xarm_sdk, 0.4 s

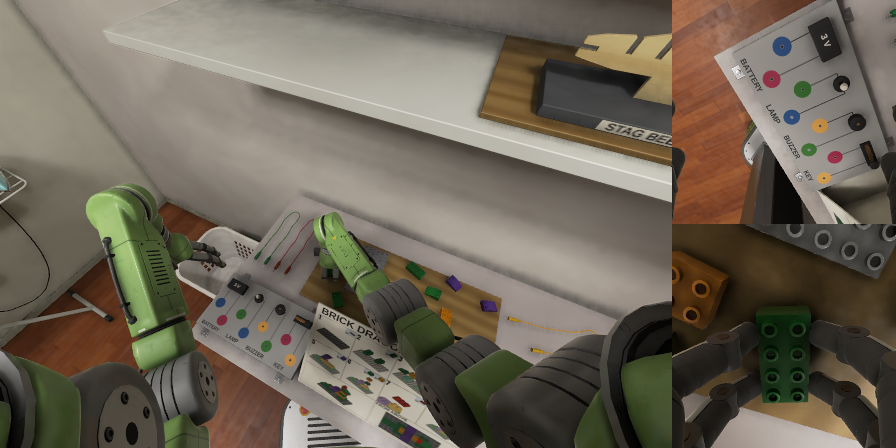R 526 -10 31, -1 0 -100, -99 12 1, 27, tips 18 -21 147, 18 22 148, -18 22 148, -18 -21 148. L 410 338 282, 0 0 -100, 54 -84 0, 126, tips 18 74 147, 18 -74 147, -18 -74 147, -18 74 147. Base. Camera 106 -3 894, 58 -3 -81, -5 -100 0
right.set_servo_cartesian([526.4, -9.6, 31.3, 179.7, -0.2, -97.0])
right.set_gripper_position(183)
right.move_thumb(18.4, -21.2, 147.5)
right.move_index(18.4, 21.9, 147.8)
right.move_middle(-18.4, 21.8, 147.8)
right.move_ring(-18.4, -21.4, 147.7)
left.set_servo_cartesian([410.2, 338.0, 282.4, 179.9, 0.1, 32.4])
left.set_gripper_position(850)
left.move_thumb(18.4, 74.0, 146.6)
left.move_index(18.4, -74.1, 146.5)
left.move_middle(-18.4, -74.1, 146.5)
left.move_ring(-18.4, 74.1, 146.5)
base.move(0.0, 0.0, 0.0)

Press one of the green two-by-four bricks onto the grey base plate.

right.set_servo_cartesian([526.3, -8.8, 33.1, 179.6, -0.2, -97.0])
right.set_gripper_position(66)
right.move_thumb(18.4, 9.9, 130.0)
right.move_index(18.4, -21.7, 120.7)
right.move_middle(-18.4, -21.8, 120.7)
right.move_ring(-18.4, 21.8, 120.2)
left.set_servo_cartesian([410.5, 338.1, 282.2, 179.9, 0.1, 32.4])
base.move(0.1, 0.0, 0.0)
